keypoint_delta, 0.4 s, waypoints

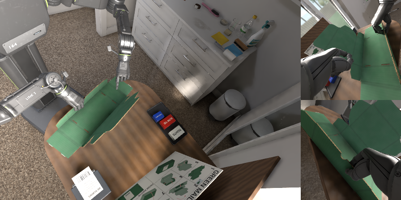R -189 838 398, 2 100 0, 94 -1 -35, 0, tips 14 31 102, 17 41 105, 3 39 103, -11 38 102, -23 40 92. L 1 754 522, 1 99 -11, -2 11 99, 0, tips 27 -66 79, 24 -89 104, 5 -34 54, -8 -31 49, -18 -31 46. Base. Camera 888, 19 86 48, 98 -22 0

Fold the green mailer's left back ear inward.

R501507500499500501499500501t502527486i499484492m500495497r500500500l500500500 L571537508499501500499501500t500500500i500497498m500500500r500500500l500500501 B500500500
